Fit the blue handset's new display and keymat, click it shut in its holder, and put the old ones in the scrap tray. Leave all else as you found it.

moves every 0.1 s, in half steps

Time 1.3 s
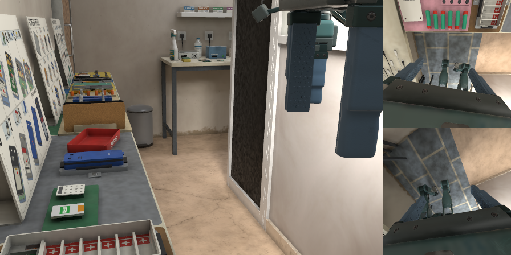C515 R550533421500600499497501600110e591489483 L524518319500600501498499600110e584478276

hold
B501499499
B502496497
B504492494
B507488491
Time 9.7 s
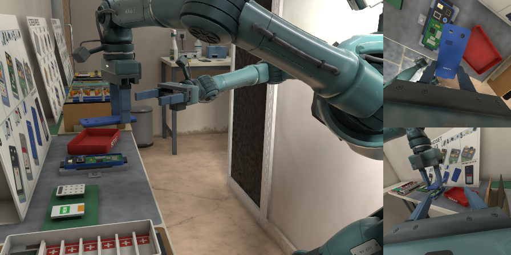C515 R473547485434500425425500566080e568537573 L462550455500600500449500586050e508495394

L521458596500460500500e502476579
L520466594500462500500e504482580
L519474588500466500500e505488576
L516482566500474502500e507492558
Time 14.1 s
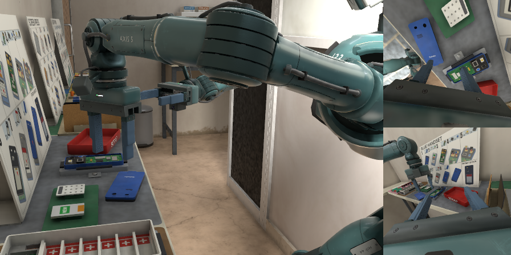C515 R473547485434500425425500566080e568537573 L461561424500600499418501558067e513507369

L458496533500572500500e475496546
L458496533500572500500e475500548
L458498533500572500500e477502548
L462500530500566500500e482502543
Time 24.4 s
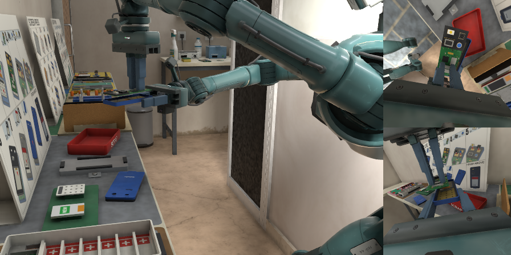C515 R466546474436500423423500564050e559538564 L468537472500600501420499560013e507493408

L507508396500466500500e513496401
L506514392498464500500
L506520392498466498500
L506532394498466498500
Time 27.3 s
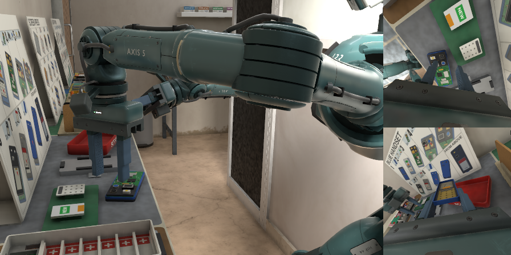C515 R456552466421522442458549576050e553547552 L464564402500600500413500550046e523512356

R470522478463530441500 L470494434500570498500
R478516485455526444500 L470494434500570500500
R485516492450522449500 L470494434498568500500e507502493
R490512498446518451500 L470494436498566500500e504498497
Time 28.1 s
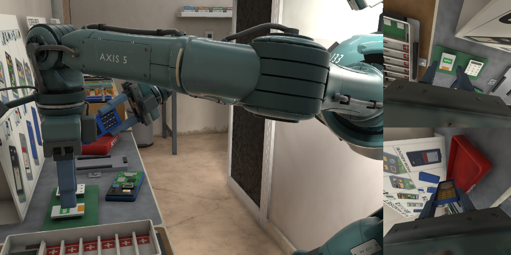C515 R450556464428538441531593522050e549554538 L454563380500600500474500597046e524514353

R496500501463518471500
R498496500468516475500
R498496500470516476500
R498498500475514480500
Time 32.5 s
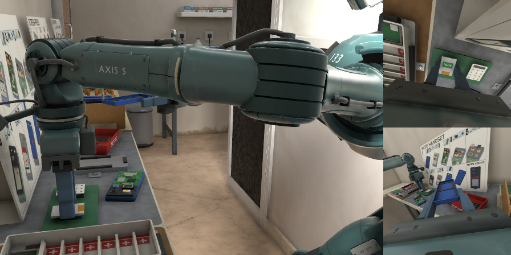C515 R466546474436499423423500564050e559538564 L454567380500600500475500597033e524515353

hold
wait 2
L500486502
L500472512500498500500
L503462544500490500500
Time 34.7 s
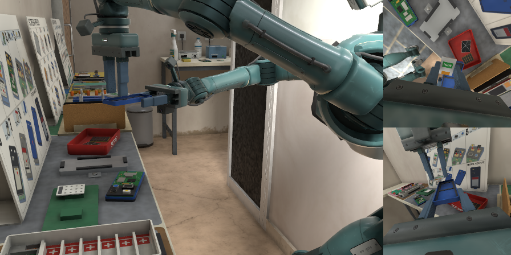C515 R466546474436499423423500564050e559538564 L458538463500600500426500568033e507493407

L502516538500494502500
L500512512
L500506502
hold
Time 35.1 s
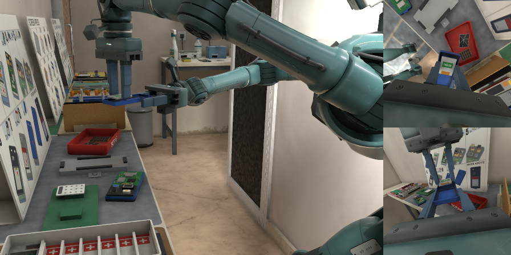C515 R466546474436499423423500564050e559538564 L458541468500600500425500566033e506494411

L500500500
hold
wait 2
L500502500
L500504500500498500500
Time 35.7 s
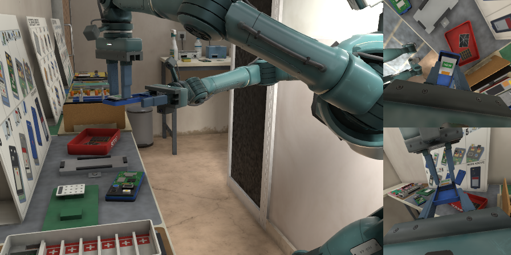C515 R466546474436499423423500564050e559538564 L458541468500600500425500566033e506495411

L500506500
L498506500
hold
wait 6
L502500502
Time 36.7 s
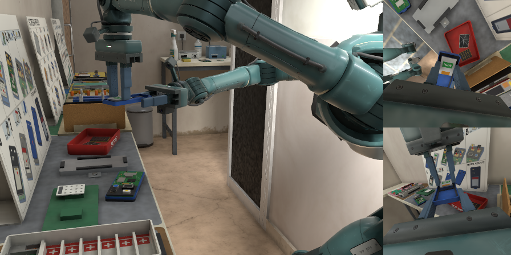C515 R466546474436499423423500564050e559538564 L458542468500600500424500565033e506495411

hold
hold
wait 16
L498500498
hold
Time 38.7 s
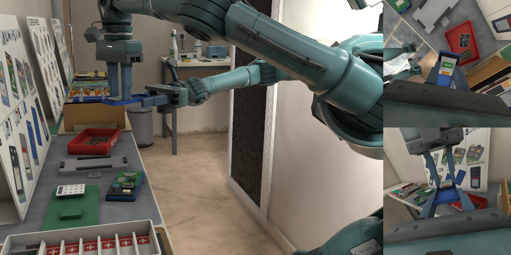C515 R466546474436499423423500564050e559538564 L458542468499600500424500565033e506495411

hold
hold
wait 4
L500500500500500500510
L500500500500500500508
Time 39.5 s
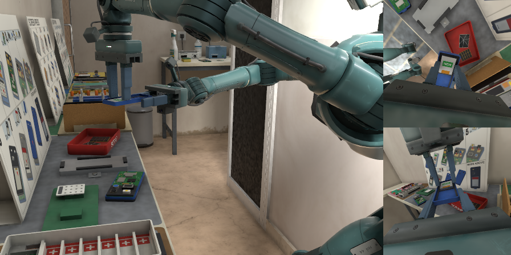C515 R466546474436499423423500564050e559538564 L458542468500600500424500565040e506495411

hold
hold
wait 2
L499486494500502500500
L499476482500506500500
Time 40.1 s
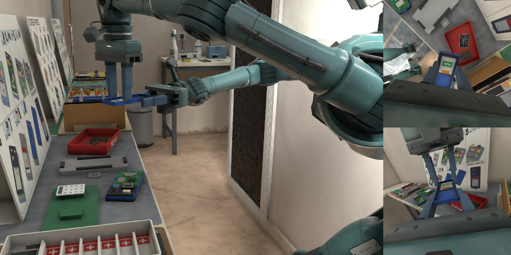C515 R466546474436499423423500564050e559538564 L458541468500600500424500566041e506495411

L494478448500512500500
L489492413500520500509
L486506391500526500500e507504412
L487518389500528498500e511510413
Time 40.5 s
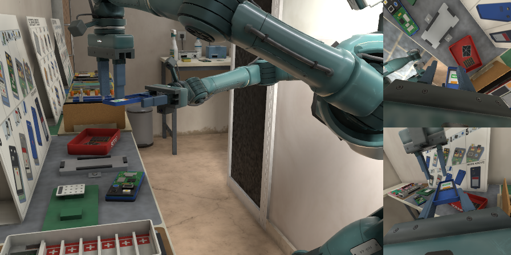C515 R466546474436499423423500564050e559538564 L456539452499600500434499575050e507495398

L488530393500528498500e510520418
L486542395500526498500e510528422
L486548397500526500500e513530425
L486548397498528500500
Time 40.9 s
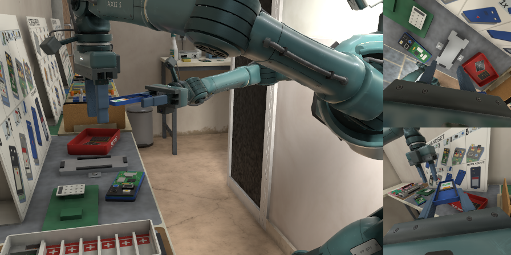C515 R466546474436499423423500564050e559538564 L454547430500600501450499586050e510500381

L486548397498528500500
L487550399500526498500
L489548401500526498500
L490544406500524500500e519526455
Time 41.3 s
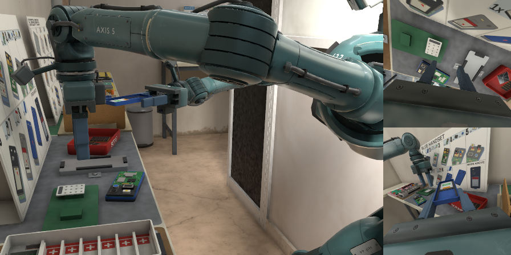C515 R466546474436499423423500564050e559538564 L451557409500600500468500595050e514508368

L492538432500518500500
L494530460498510500500
L498516484498504500500
hold
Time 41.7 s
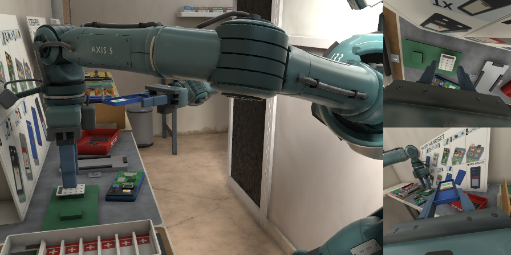C515 R466546474436499423423500564050e559538564 L450563399500600500476500597050e516511363

hold
L500500500500500500500
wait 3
L498508500
L498516500
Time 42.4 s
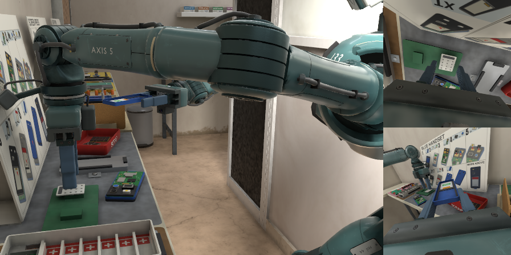C515 R466546474436499423423500564050e559538564 L450564398500600500476500597050e516511363

L498522500
L500520500
L500512500
hold
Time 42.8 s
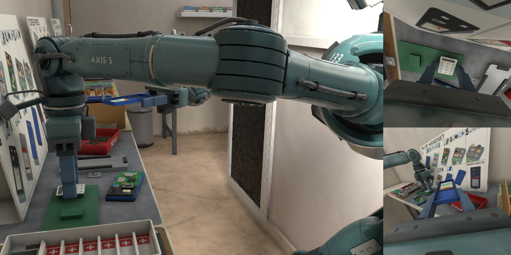C515 R466546474436499423423500564050e559538564 L449568399500600500476500597050e516512363

hold
L500500500500502500476
hold
hold
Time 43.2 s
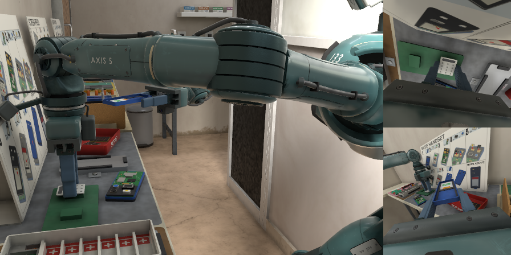C515 R466546474436499423423500564050e559538564 L449568399500600500477500597038e516512363

hold
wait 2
L501486504500498500500
L502468514500496500500
L509456545500490500500
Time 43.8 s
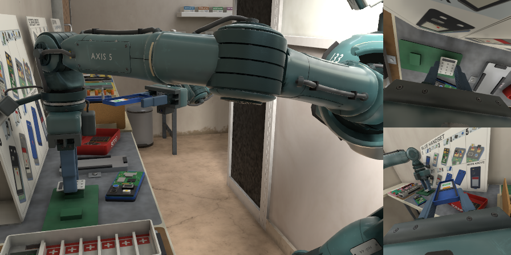C515 R466546474436499423423500564050e559538564 L450565400500600500476500597037e516511364

L518452578500482500500e490468530
L523452596500478500500e486462541
L521450600500476500500
L521450600500476500500
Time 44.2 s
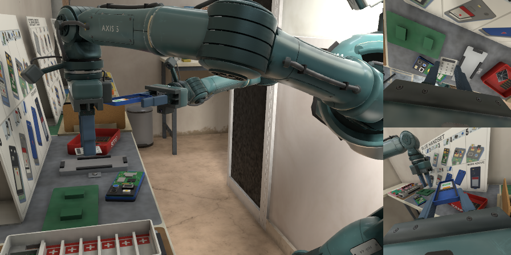C515 R466546474436499423423500564050e559538564 L454555418500600500462500592037e513504372

L521450602500476500500
L523448602500478500500e487464563
L523450602500478500500e490462568
L521456602502476502500e492466570
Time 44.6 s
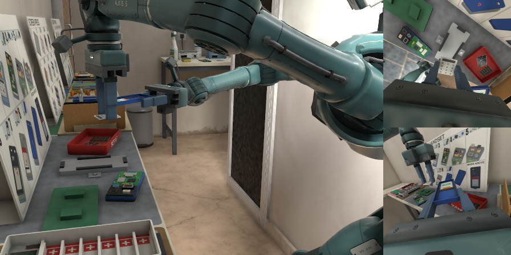C515 R466546474436499423423500564050e559538564 L458544439500600499447501585037e509497385

L522464604502476502500e493472576
L522476608500476500500e492480582
L525488612500476500500e493486586
L525498610500478500500e497492585
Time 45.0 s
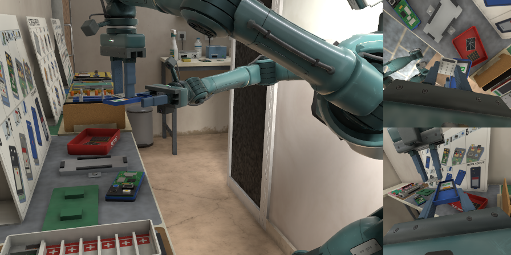C515 R466546474436499423423500564050e559538564 L463538461500600499433501574037e508492402

L521502602502480502500e500496583
L515510573500484502500
L510516541500490500500
L504512516
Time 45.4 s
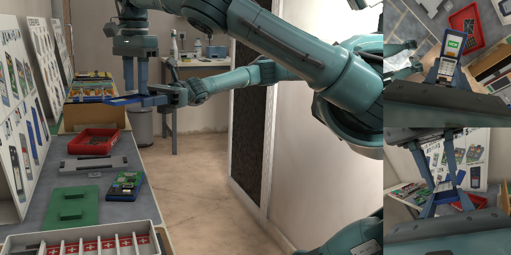C515 R466546474436499423423500564050e559538564 L467540477500600499424500566037e508493415

hold
hold
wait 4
L498502500
L498506500
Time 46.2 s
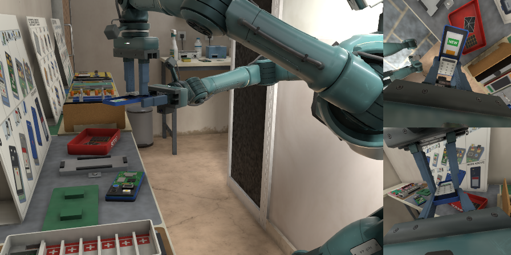C515 R466546474436499423423500564050e559538564 L467541478500600500424500565037e508493416

L500508500
hold
L500502500
L500502500
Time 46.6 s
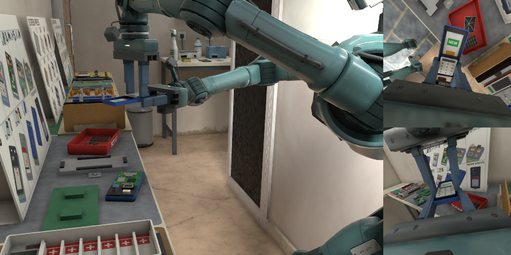C515 R466546474436499423423500564050e559538564 L467542478500600499424500565037e507493415

hold
hold
hold
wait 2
L500500500500500500510
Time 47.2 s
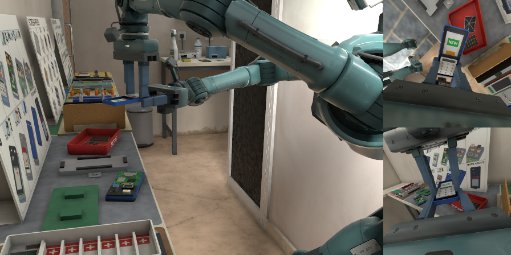C515 R466546474436499423423500564050e559538564 L467542478500600499424500565037e507493415

L500500500500500500508
hold
hold
L500494500
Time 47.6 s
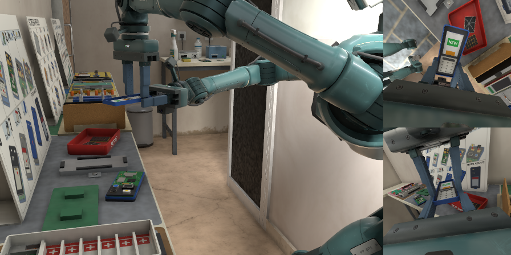C515 R466546474436499423423500564050e559538564 L467542478500600499424500565045e507493415

L500484500
L500474500
L500474500
L500480500
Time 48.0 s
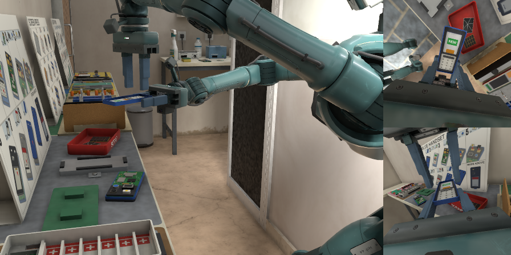C515 R466546474436499423423500564050e559538564 L467537478500600500424500565045e508492416

L500490500
hold
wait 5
L501488494500498500500
L501478482500494500500
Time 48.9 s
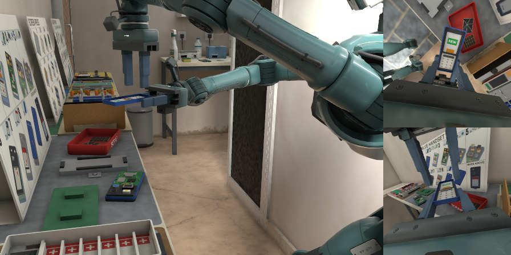C515 R466546474436499423423500564050e559538564 L467536477500600499424500565045e508492416

L504482449500486500500
L506494416500478500476e508486416
L506502394502472500500e512488395
L508506392500470500500e517496396
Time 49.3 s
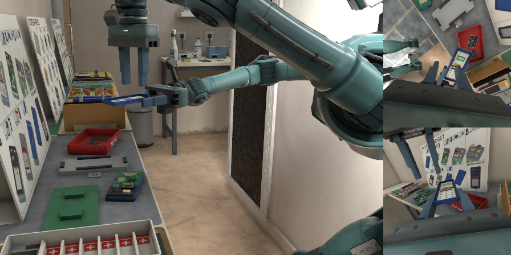C515 R466546474436499423423500564050e559538564 L468534462500600500416500554035e510489401

L506520394500470500500e517508400
L505538400500468500500e518518406
L506556408500468500500e517524414
L505568414500470500500
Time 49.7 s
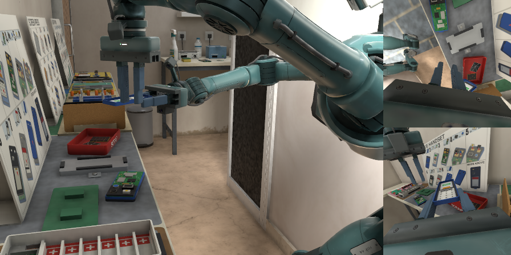C515 R466546474436499423423500564050e559538564 L469541441499600500406499533021e514492381

L506574418500472498500
L506576420500470498500e514556429
L506572422500472500500e516558433
L505566426500474500500
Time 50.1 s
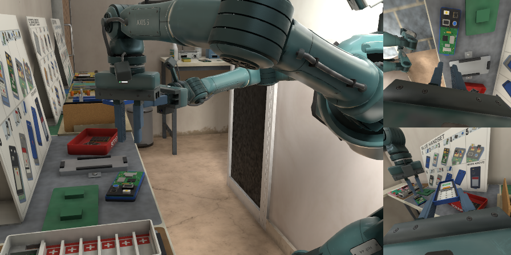C515 R466546474436499423423500564050e559538564 L470557424500600501401500513021e518503365

L504552447498480500500
L502538471498488500500e507534477
L500520488
hold
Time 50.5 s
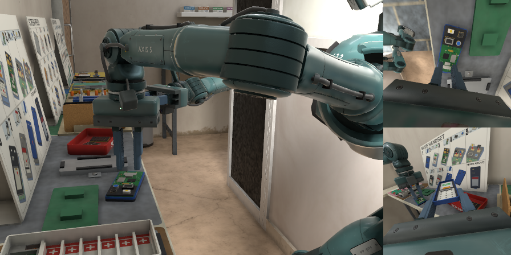C515 R466546474436499423423500564050e559538564 L471565416500600500400500503021e520510359

hold
hold
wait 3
L500506500
L500514500500498500500
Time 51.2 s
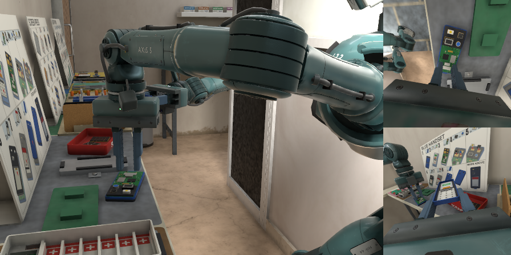C515 R466546474436499423423500564050e559538564 L471565416500600500400500503021e520510359

L500520500
L500518500
L500512500
hold
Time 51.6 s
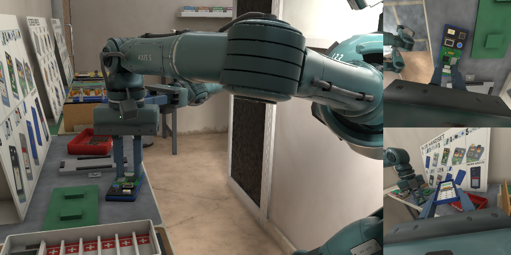C515 R466546474436499423423500564050e559538564 L471569416500600500400500502021e519511359

hold
L500502500500500500479
hold
hold
hold
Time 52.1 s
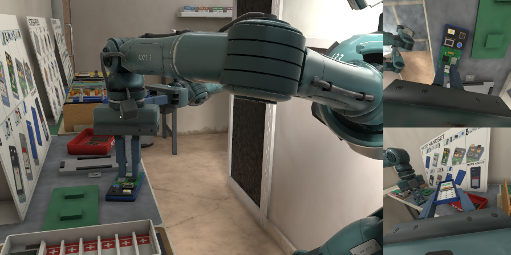C515 R466546474436499423423500564050e559538564 L471569417500600500400500502013e519511359

hold
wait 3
L498486502
L499468508500504500500
L496444529500514500500
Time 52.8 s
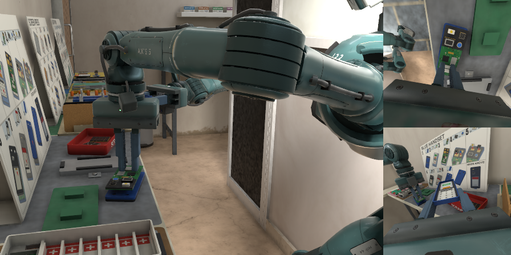C515 R466546474436499423423500564050e559538564 L471564418500600500400500504013e519510360

L494426552500522500500
L493416564500528500500
L494414568500530500500e481452560
L493420574500530500500e480452568
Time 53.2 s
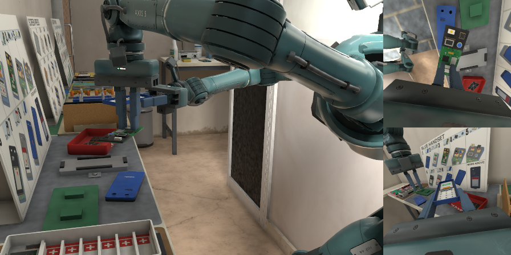C515 R466546474436499423423500564050e559538564 L469547431500600500403500524013e515502370

L490428580500532500500e479458576
L490452593500532500500e476468582
L489474603500532500500e475480591
L488492609500530500500e476488597
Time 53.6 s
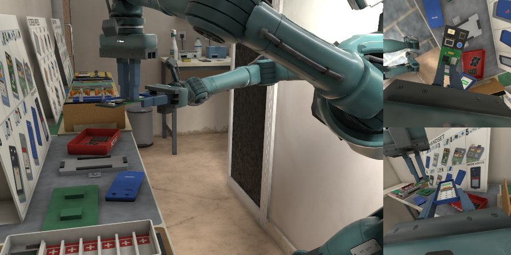C515 R466546474436499423423500564050e559538564 L467538451500600500411500546013e510495387

L488500609500530502500
L490502607500530502500
L491502599500528502500
L492508570502520500500
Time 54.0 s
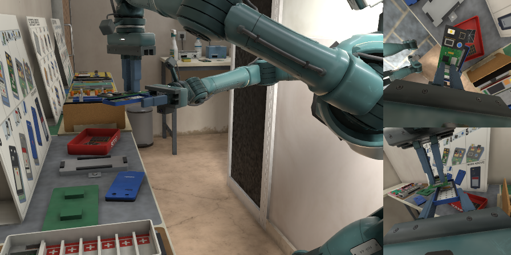C515 R466546474436499423423500564050e559538564 L465538472499600500422500563013e506495408

L496514539502510500500
L496512513
L499504504500500502500
hold
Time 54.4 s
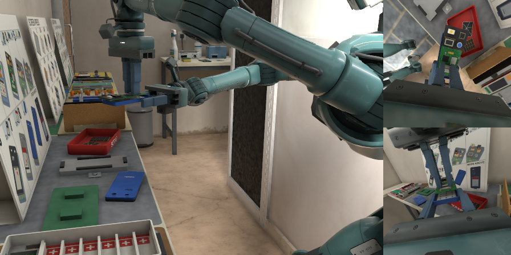C515 R466546474436499423423500564050e559538564 L464540475499600500424499565013e506496413

hold
L500500498
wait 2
L507502505
L512504510
